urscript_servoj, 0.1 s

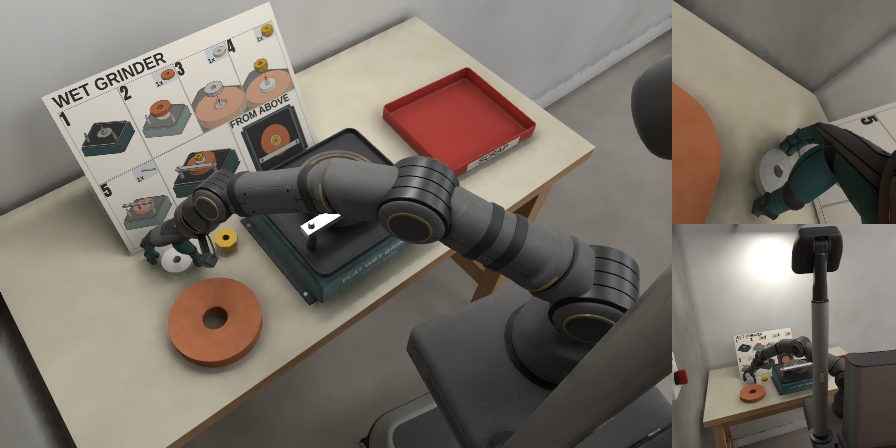R joints -47 62 -2 57 17 26 -24, 478 483 12, 2 -1 -100, 53 85 0, 66, tips 13 0 105, 20 79 106, 5 78 105. Torso joints 503. Base. Camera -126 464 881, 52 -25 -81, -42 -91 2
servoj([-0.8270, 1.0745, -0.0319, 0.9942, 0.2919, 0.4459, -0.4259])
rq_move(45)
set_thumb([0.013, 0.000, 0.105])
set_index([0.020, 0.079, 0.106])
set_middle([0.005, 0.078, 0.105])
set_torso([0.503])
set_base([0.000, 0.000, 0.0000])

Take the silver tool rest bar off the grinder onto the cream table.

servoj([-0.8290, 1.0616, -0.0344, 1.0001, 0.2907, 0.4528, -0.4224])
rq_move(44)
set_thumb([0.013, -0.001, 0.105])
set_middle([0.005, 0.079, 0.105])
